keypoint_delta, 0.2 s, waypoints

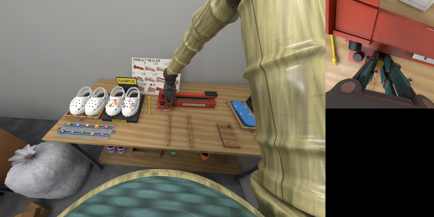R 47 544 607, 0 100 0, 100 0 -8, 17. Base. Camera 611, 0 71 71, 100 0 0

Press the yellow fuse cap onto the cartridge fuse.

R500509501517500497484500499 B500500500
